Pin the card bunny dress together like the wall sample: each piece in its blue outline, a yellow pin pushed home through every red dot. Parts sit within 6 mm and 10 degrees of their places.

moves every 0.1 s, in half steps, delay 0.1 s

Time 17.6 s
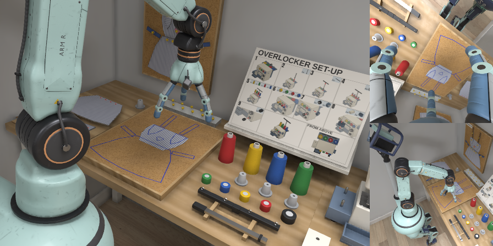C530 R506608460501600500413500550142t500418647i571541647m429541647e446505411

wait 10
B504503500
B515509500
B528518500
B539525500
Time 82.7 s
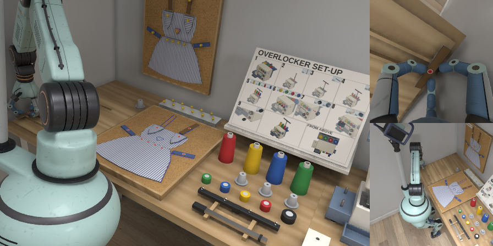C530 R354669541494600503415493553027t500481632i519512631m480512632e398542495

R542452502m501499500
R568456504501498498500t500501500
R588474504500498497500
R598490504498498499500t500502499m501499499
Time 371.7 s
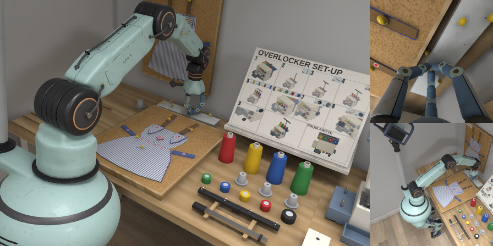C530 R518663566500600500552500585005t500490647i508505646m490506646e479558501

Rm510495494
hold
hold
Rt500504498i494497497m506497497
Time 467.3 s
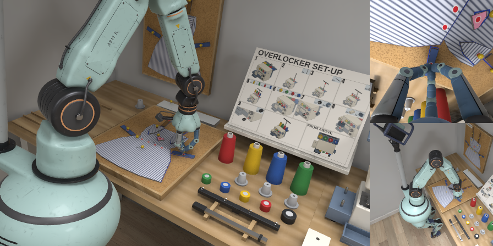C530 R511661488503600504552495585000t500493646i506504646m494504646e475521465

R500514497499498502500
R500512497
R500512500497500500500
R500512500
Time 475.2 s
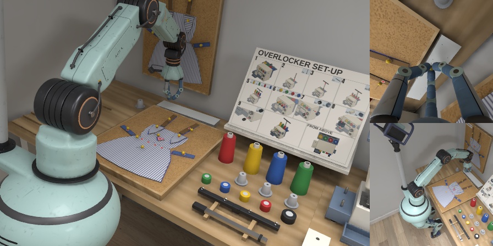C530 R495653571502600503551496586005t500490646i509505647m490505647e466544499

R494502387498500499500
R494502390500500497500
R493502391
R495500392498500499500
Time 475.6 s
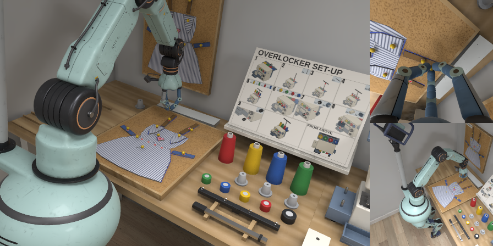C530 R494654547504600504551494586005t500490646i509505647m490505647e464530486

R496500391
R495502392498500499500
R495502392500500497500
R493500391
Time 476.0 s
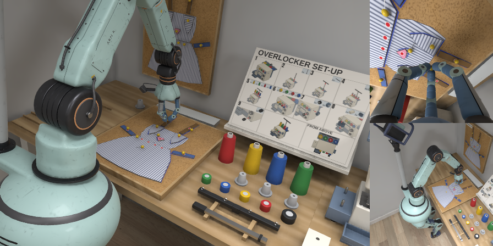C530 R493654523505600504551494586005t500490646i509505647m490505647e463521474

R495500392
R494502400500500497500
R496502416
R497500442
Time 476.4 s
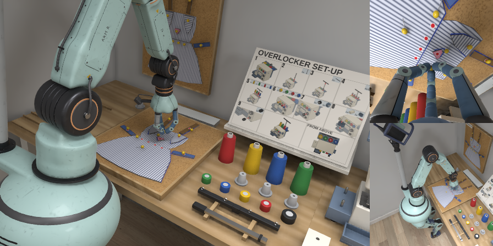C530 R492654501507600505551492586005t500490646i509505647m490505647e461515464

R499500472
hold
R500500500
hold
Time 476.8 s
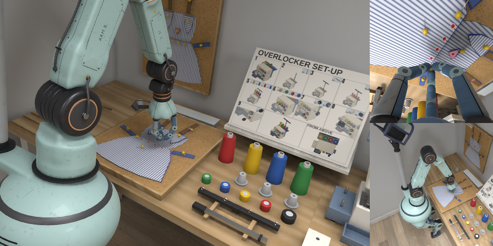C530 R491654495507600505551492586005t500490646i509505647m490505647e461514463

hold
R499508502500502500500
R496516502
R496518502
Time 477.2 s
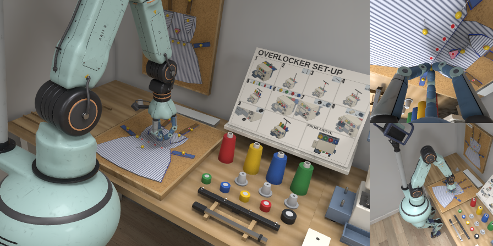C530 R491655495507600505552492585005t500490646i509505647m490505647e461515464

R499514502i490497495
R500510500
hold
R502502501
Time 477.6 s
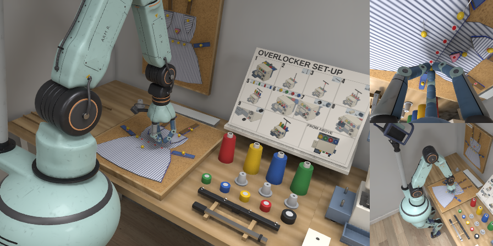C530 R491658495507600505552492585005t500490646i509505647m490505647e463516466

hold
R500500500
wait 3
R500502500
hold
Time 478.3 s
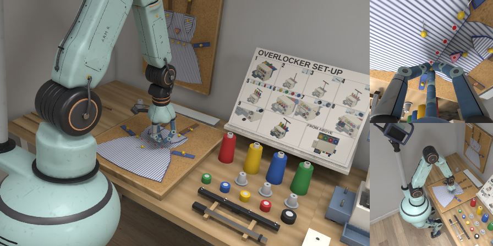C530 R491658495507600505552492585005t500490646i509505647m490505647e463516466

hold
hold
R500502500
hold
hold
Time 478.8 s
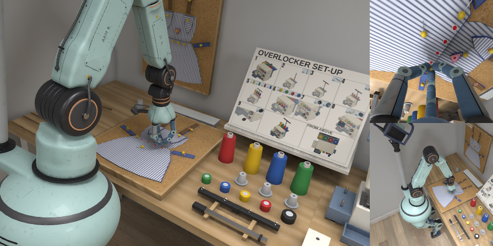C530 R491659495507600505552492585005t500490646i509505647m490505647e463517466

hold
R500502500
hold
R500500500
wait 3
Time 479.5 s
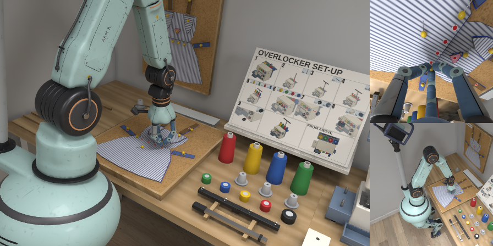C530 R491659495507600505552492585005t500490646i509506647m490505647e463517467

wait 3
Rt500511494i481492489m519492489
Rt500520488i471486478m529486479
Rt500526482i465482469m535482470
hold
Rt500524483i465482469
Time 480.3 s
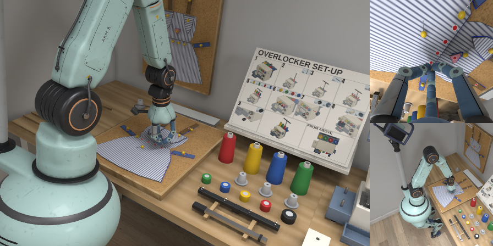C530 R491659495507600505552492585002t500492645i508505647m491505646e463517467

Rt500523484m535483470
hold
Rt500522485
Rt500520485i471481471m529482472
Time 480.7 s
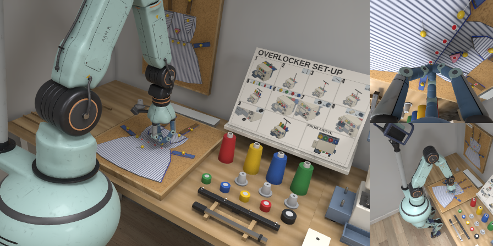C530 R491659496507600505552492585000t500496643i505505645m495505645e463516466

Rt500520486
Rt500496502i499497499m501498499
Rt500498501i496496497m504496497
Ri495496497
R498500499m505497498
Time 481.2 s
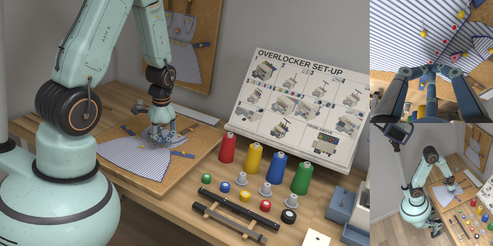C530 R491659495507600505552492585000t500493644i506504646m494503645e463517466

hold
hold
R500504500t500502499i494496496m505497496
R500506500499500502500t500503499i493495496m506496496
R500508500
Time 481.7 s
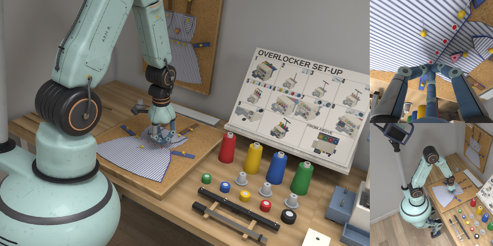C530 R491659495507600504552493585000t500493644i506504646m494503645e463517467

Rt500501500i495496497m505497498
hold
R500500500
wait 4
R498504499
R498506499
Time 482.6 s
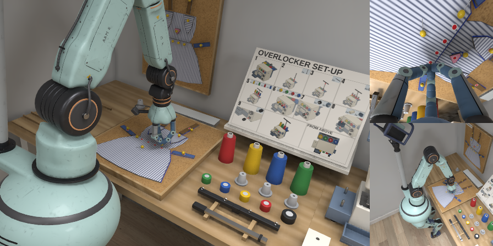C530 R491659496507600504552493585000t500493645i506503645m494503646e464517467

R498510499499500502500
R498512499
R498512499498500503500
R498512499
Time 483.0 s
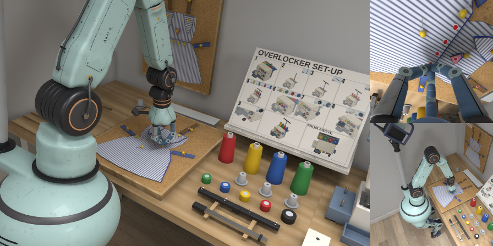C530 R491661496506600504552494585000t500493645i505503645m494503646e465518468

R500512497
R500512497499500502500m505498497
R498512499
R498512499498500503500
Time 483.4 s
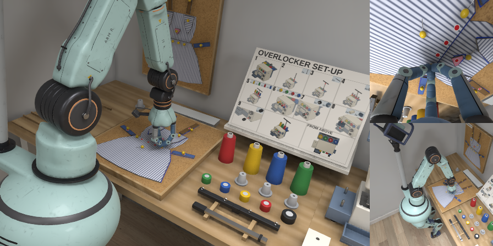C530 R491662496505600503552495585000t500493645i506503645m494503645e466519469

R500514497
R500514497
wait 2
R498504499t500499500i496498498m504498498
R498494499500500500500t500495501i501501500m498501500
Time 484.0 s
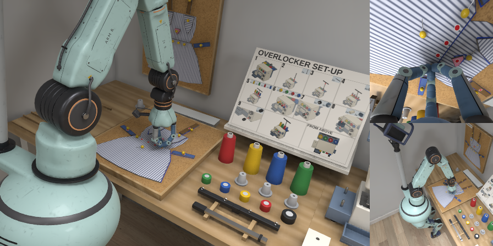C530 R491662496504600502552496585000t500494644i506503645m494503645e466519470

R491478498500498500500t500490502i508505501m492505501
R484466498500490500500t500489502i510506501m490506501
R480470497500470500500
R478482496497450500500i505503501m495503501
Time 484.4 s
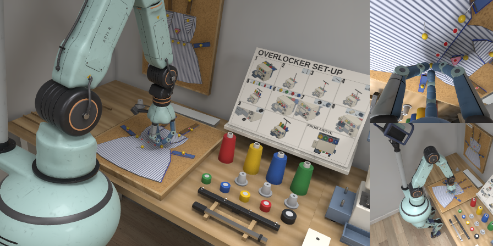C530 R489657495504600503546496588015t500483646i512507646m487507646e462515465

R481494495497438500500t500499500
R484500498497436500500
R486502499497438500500
R484502498497436500500
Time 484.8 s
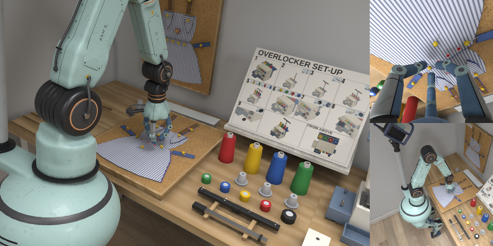C530 R485656494503600502503498600021t500481646i516509647m484509646e460514464

R485502496497436500500
R487502497497436500500
R487502497499438502500
R485502496499438502500
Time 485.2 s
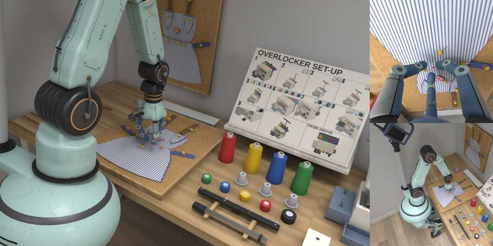C530 R482656494502600501456500590021t500481646i516509647m484509646e459514464

R485502496499436502500
R486502499499436502500
R486502499499438502500
R485502496499438502500
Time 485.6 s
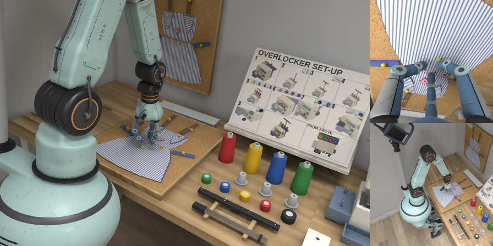C530 R478657493501600501419500559021t500481646i516509647m484509646e458514465

R485502496500436500500
R487502497500438500500
R488502499499448502500
R491500498499464502500
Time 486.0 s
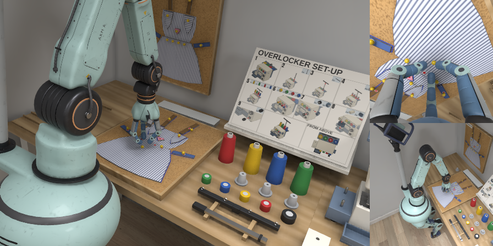C530 R475657492500600501401500517021t500481646i516509647m484509646e457514465

R496500499500480500500
hold
hold
R500510500
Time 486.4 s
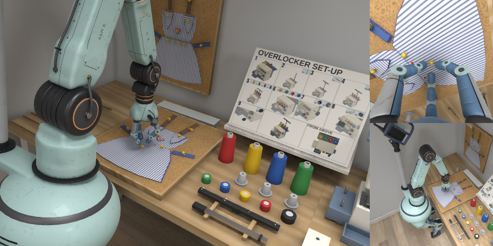C530 R474657492500600500400500504021t500481646i516509647m484509646e457514465

R500520500
R502522501
R502520501
R500512500
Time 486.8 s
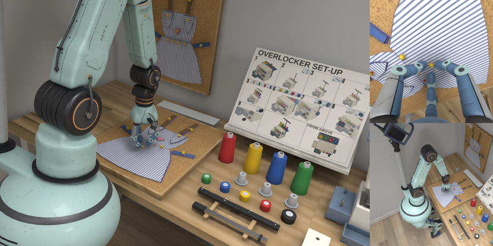C530 R475661492500600500400500504021t500481646i516509647m484509646e460517469

hold
hold
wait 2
R500502500
R500504500
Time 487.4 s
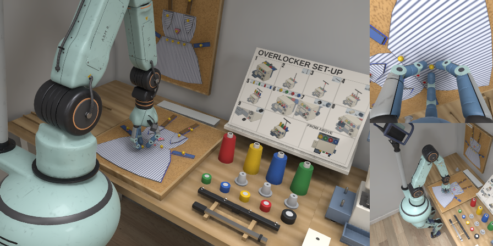C530 R474662492500600500400500504021t500481646i516509647m484509646e460517469

R500504500
R500504500
R500504500
R500504500
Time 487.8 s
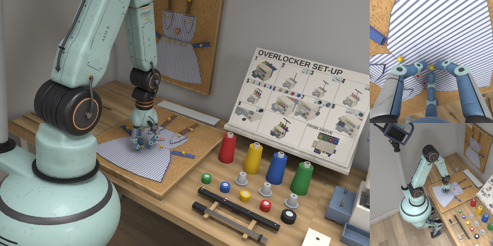C530 R474663492500600500400500504021t500481646i516509647m484509646e460517470

R500504500
R500504500
hold
R500500500
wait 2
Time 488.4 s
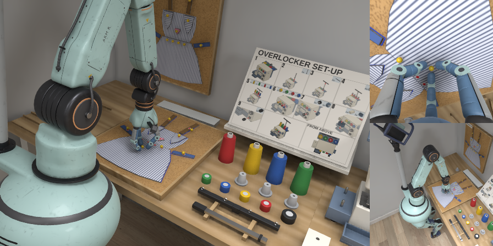C530 R474664492500600500400500504021t500481646i516509647m484509646e461518471

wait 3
Ri501500500
R503498500
R503500500
hold
R500502500
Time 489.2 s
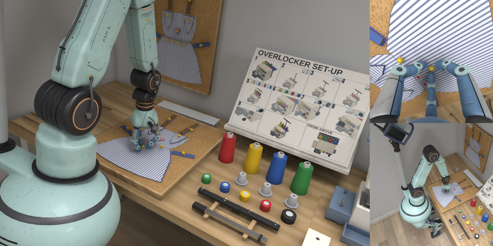C530 R475664492500600500400500504021t500481646i516509647m484509646e461518471

R500502500t500505500i496498500m504498500
hold
Ri496498500m504498500
Rt500505500i495498500m504498500
Rt500505500i496498500m504498500
